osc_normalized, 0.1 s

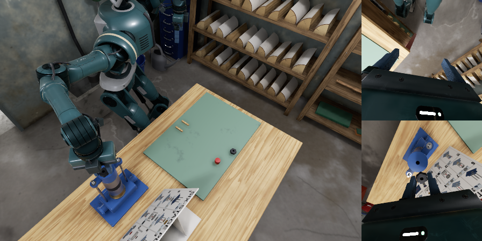R 180 -721 304, 0 1 -100, 93 36 1, 29. L 271 98 273, 0 0 -100, 0 100 0, 110. Base. Camera 443 -971 937, -8 60 -79, 99 16 2

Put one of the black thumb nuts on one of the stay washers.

[-0.045, -0.052, -0.005, 0.000, 0.000, 0.000, 1.00, 0.000, 0.000, 0.000, 0.000, 0.000, 0.000, -1.00, 0.000, 0.000, 0.000]
